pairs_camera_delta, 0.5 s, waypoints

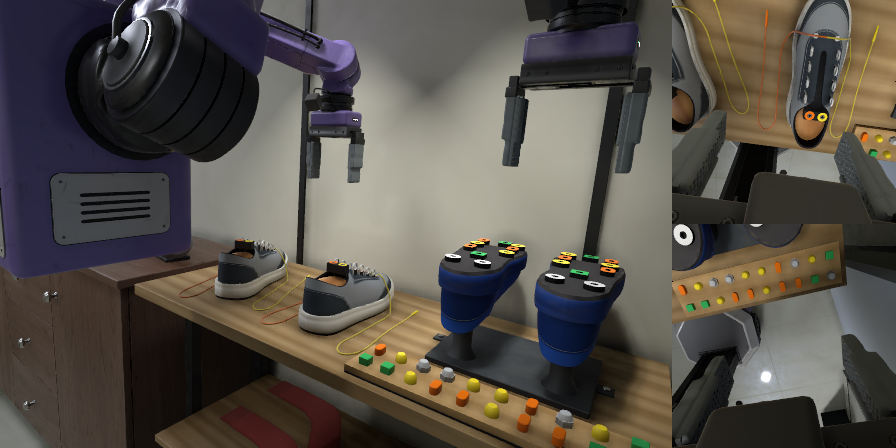R 238 -69 433, -5 98 17, 78 15 -61, 94. L -6 -100 836, -5 98 17, 78 15 -61, 94. Base. Camera 1124, 5 -98 -17

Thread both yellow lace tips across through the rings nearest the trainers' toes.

R: position x=+0 y=+0 z=+1 rotation rx=+0.0 ry=+0.0 rz=-0.1 | L: position x=-185 y=+38 z=+63 rotation rx=+1.0 ry=-20.5 rz=-3.4 | base forward=+0 left=+0 turn_left=+0.0
